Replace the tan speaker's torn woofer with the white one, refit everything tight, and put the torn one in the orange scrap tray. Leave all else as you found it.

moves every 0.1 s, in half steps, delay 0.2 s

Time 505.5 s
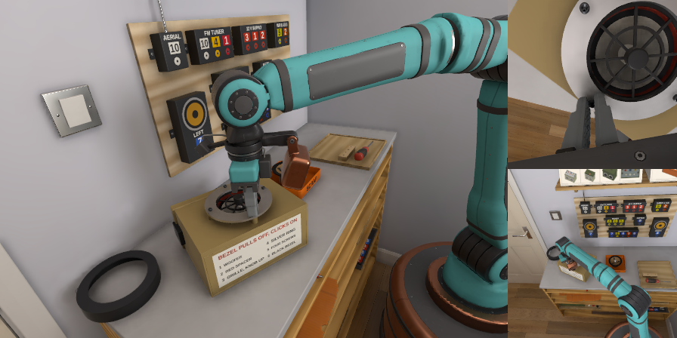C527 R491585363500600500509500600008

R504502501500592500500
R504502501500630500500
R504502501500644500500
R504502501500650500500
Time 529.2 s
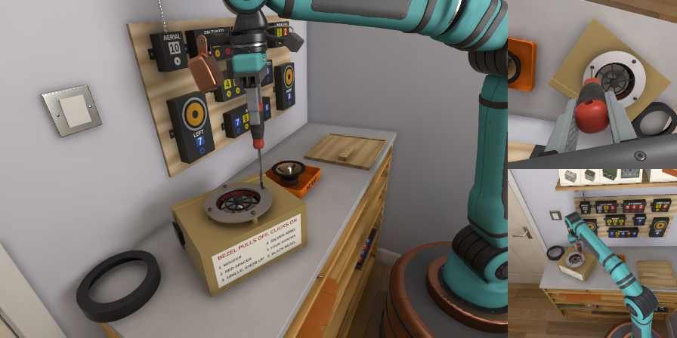C527 R497544386499600500474500404030

R502506501499650497500
R503506499501648498500
R503506499500648500500
R503506499500648500500
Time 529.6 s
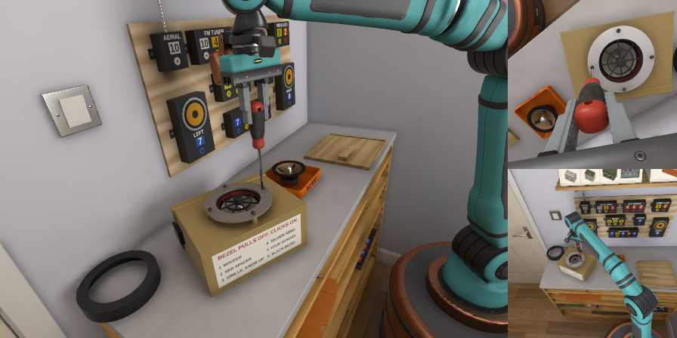C527 R497544386500600500412500453030

R502506501498648499500
R501506503498648499500
R501506503498650499500
R502506501500650500500
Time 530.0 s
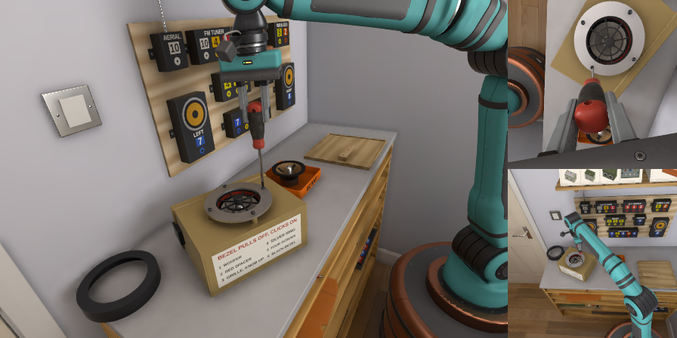C527 R497544386500600501405500531030

R502506501500622500500
R502506501500576500500
hold
R502506501499514502500
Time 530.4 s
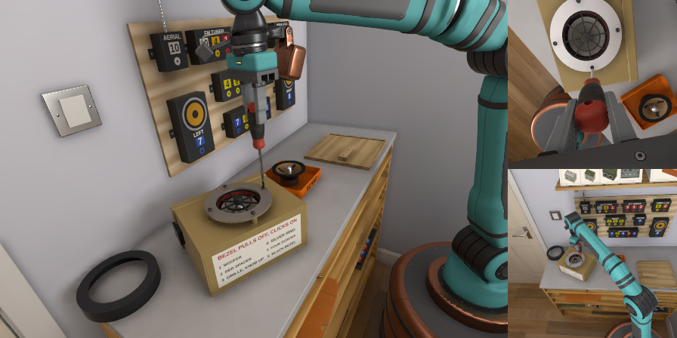C527 R497544386500600500455500589030

hold
hold
hold
R502504501
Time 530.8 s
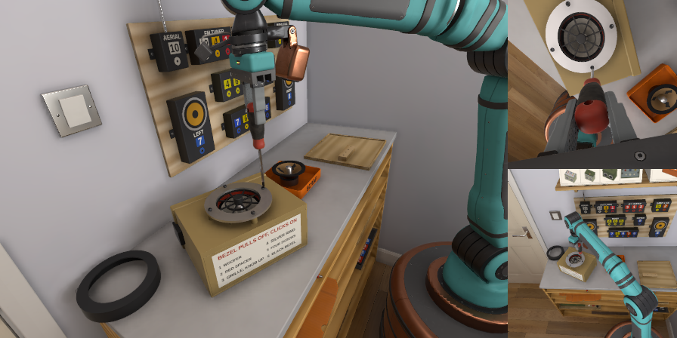C527 R497544386500600500460500592030

R502496501
R502490501500492500500
R502488501499454502500
R506486502500410500500
R506490502500376500500
R504494501500360500500
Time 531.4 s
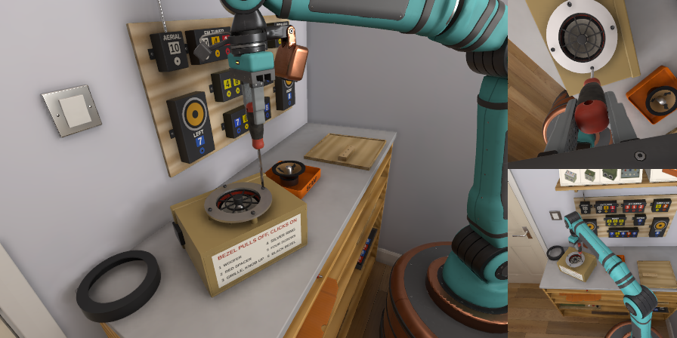C527 R497544386500600500455500589030

R502496501500354500500
R502496501500352500500
R502496501500350500500
R504498501499350502500
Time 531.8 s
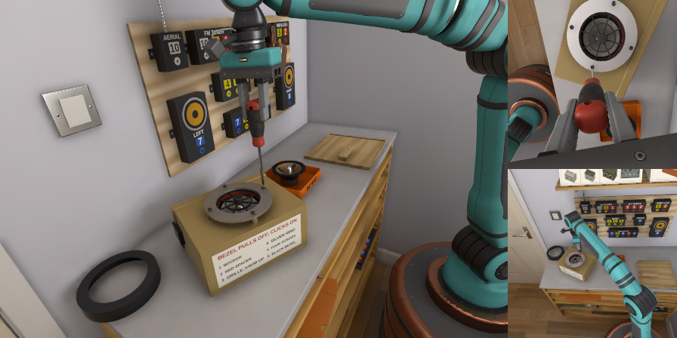C527 R497543386500600500404500528030

R504498501499350502500
R504498501499350502500
R502496501500350500500
R502496501500350500500
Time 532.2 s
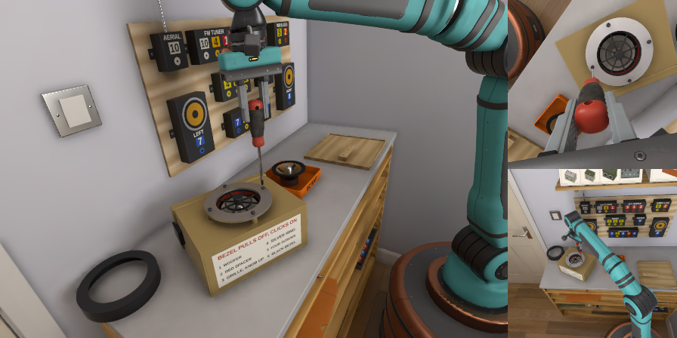C527 R497543386500600500409500458030

R502496501500350500500
R504498501500350500500
R504498501500350500500
R504498501498350499500
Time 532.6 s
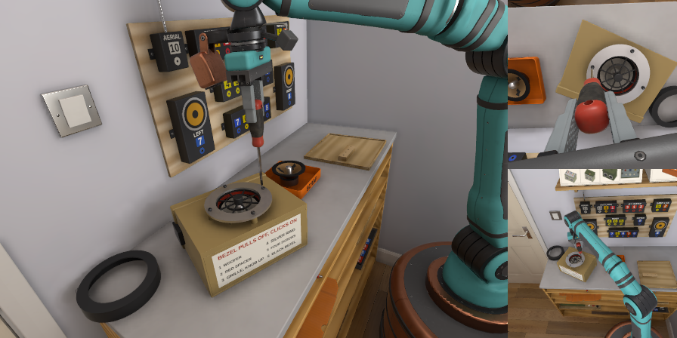C527 R497543386500600500470500405030

R504496501498350499500
R504496501498350499500
R502496501500350500500
R502498501500348500500
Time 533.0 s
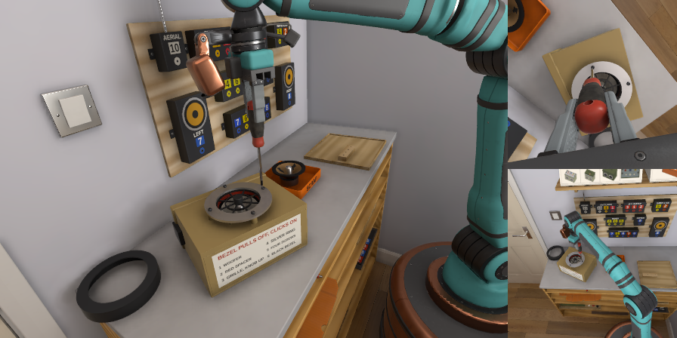C527 R497543386500600500558500419030

R502498501500348500500
R504498501500350500500
R504498501500356500500
R504502501500392500500
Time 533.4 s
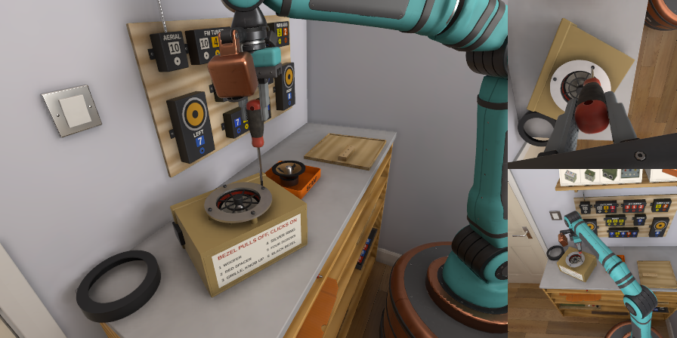C527 R497543386500600500598500478030

R504508501500440500500
R504508501500512500500
R504504501500576500500
R502500501500620500500
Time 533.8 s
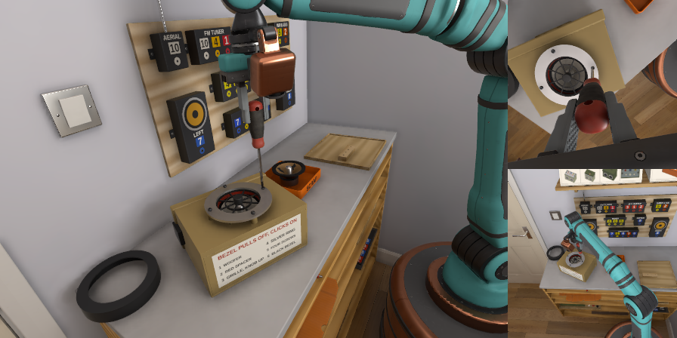C527 R497544386500600500591500541030

R502500501500640500500
R502500501500646500500
R502500501499648502500
R502500501499650502500
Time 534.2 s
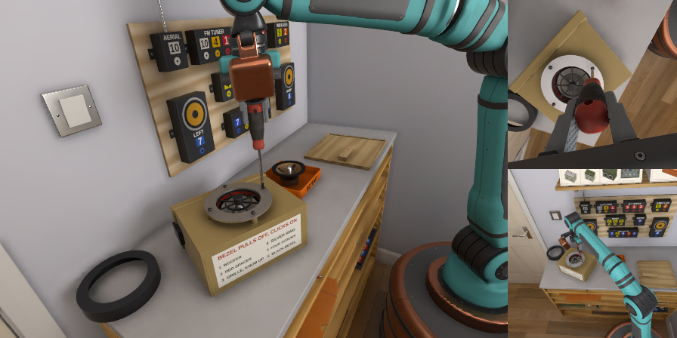C527 R497544386501600501600499491030

R502500501499650502500
R502500501501650503500
R504498501501650503500
R504498501501650503500
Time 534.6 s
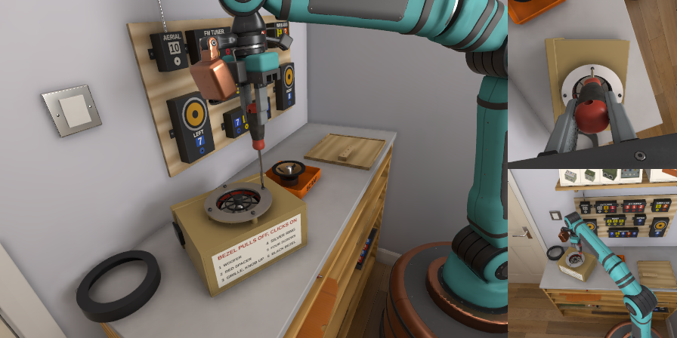C527 R497545386501600500553499415030

R502498501501650503500
R502498501502650501500
R502498501502652501500
R504498501502652501500
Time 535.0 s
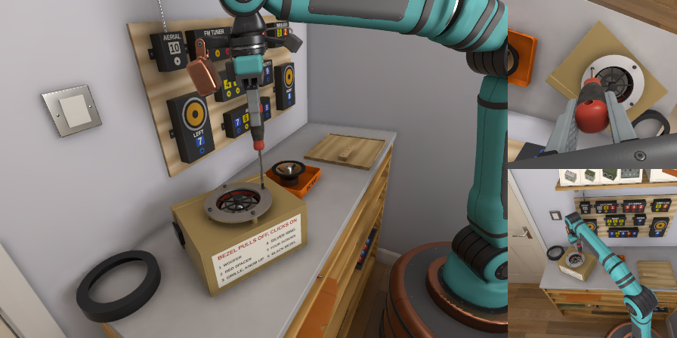C527 R497545386501600499484499401030

R504498501502650501500
R504498501502650501500
R502498501503650499500
R504498501503650499500
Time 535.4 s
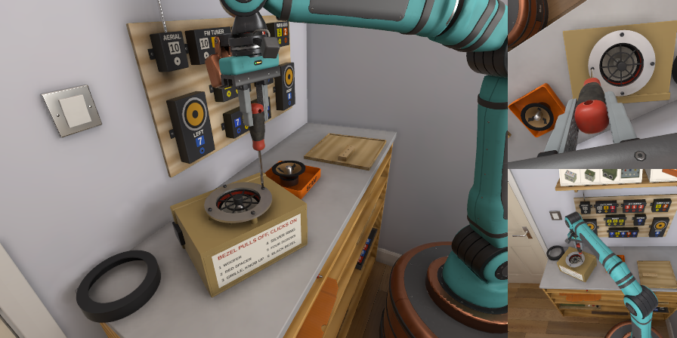C527 R497545386500600499411500454030

R504498501503650499500
R503498503503650499500
R503498503501650498500
R503498503501648498500
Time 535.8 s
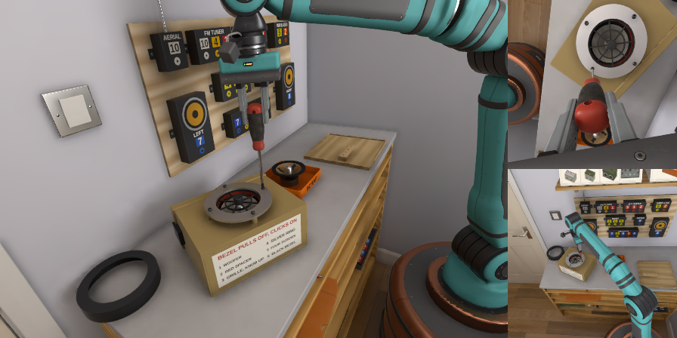C527 R497545386500600499403500525030

R504498501501614498500
R504498501501570498500
hold
hold
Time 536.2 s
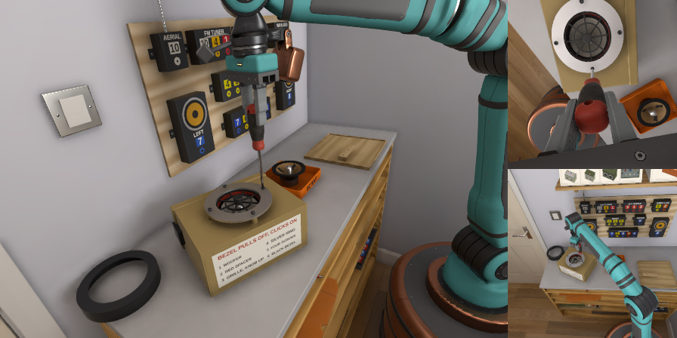C527 R497545386499600499449500586030

hold
hold
R506492500
R506488502501492498500
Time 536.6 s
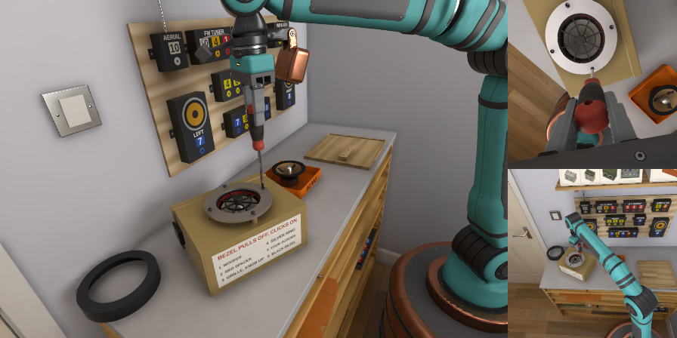C527 R497545386500600499461501592030

R506488502501454498500
R506490502500410500500
R504494501500374500500
R504494501499358502500
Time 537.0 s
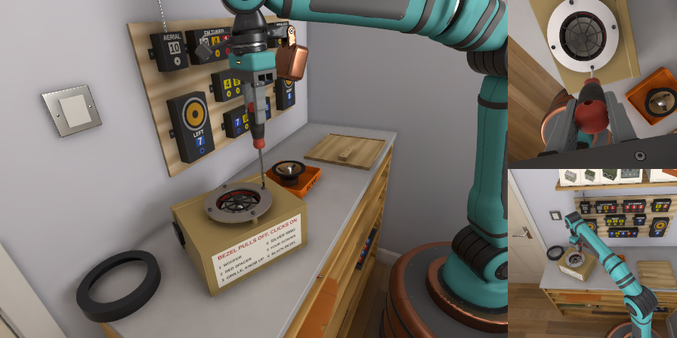C527 R497544386501600500450501587030

R502496501501352503500
R502498501499350502500
R502498501499350502500
R504496501500350500500
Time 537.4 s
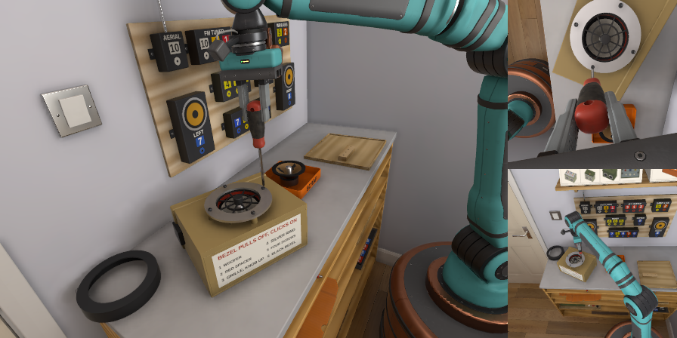C527 R497543386500600500404500528030

R504496501500350500500
R504496501499350502500
R502498501499350502500
R502498501499350502500
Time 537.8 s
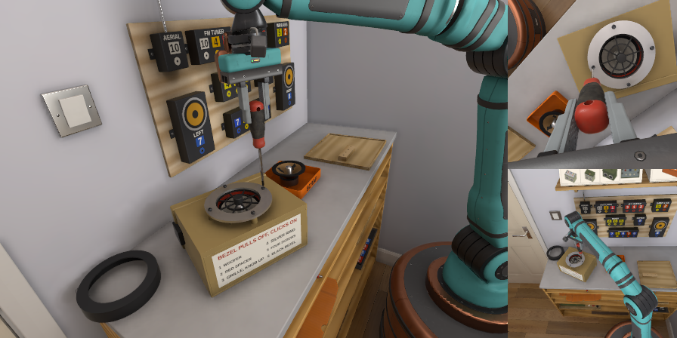C527 R497543386501600500414501448030

R502498501500350500500
R504496501500350500500
R504496501500350500500
R504496501500350500500
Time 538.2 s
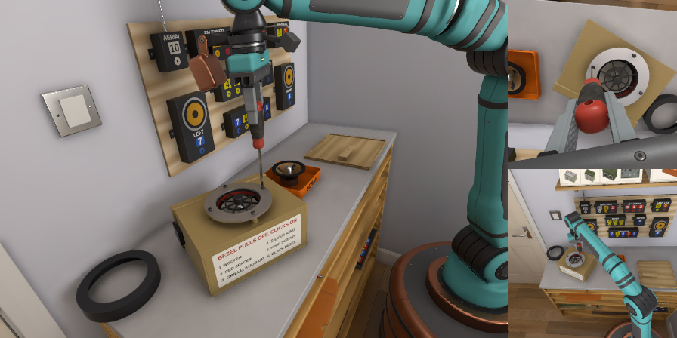C527 R497544386500600500480500402030

R504496501498350499500
R502498501498350499500
R502498501498350499500
R502498501500350500500
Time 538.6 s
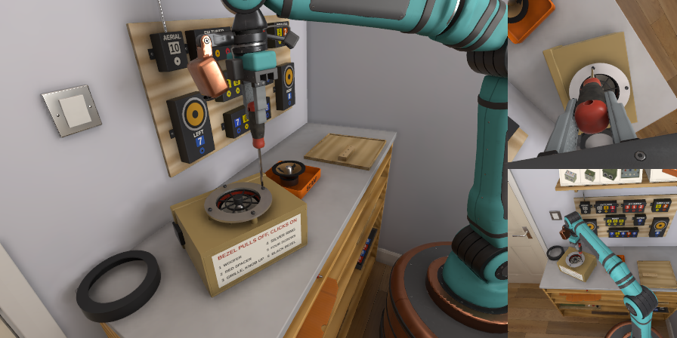C527 R497544386500600500558500419030

R504496500500350500500
R504496500500350500500
R504498501500354500500
R504504501500390500500
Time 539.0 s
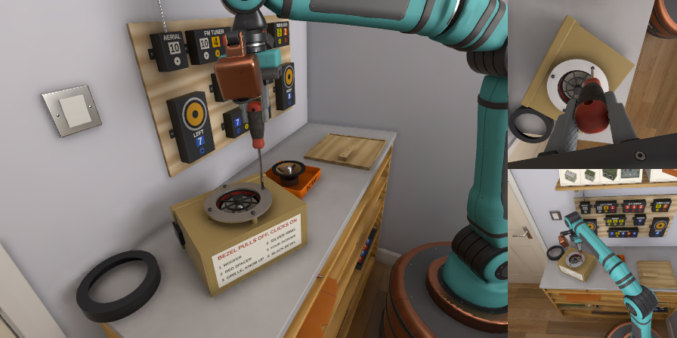C527 R497544386500600500599500488030

R504508501500440500500
R504508501500514500500
R504504501500576500500
R502502501498620499500
